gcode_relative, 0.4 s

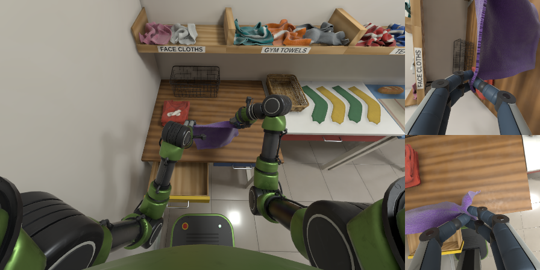R 540 -180 1048, 32 -1 -95, -9 -100 -2, 0, tips 0 -13 141, 12 -1 146, -12 -8 142. L 537 49 1047, 86 -16 -48, -48 1 -88, 0, tips 0 6 146, 12 -6 147, -12 -4 147. Base. Head 0 57. Camera 103 -1 1639, 54 0 -84, 0 -100 0

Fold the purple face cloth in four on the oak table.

T1 G91 G1 X8.4 Y3.3 Z-36.0 A-0.6 B0.9 C1.8 S0.0
T2 G91 G1 X8.5 Y3.2 Z-35.2 A0.0 B4.6 C0.0 S0.0
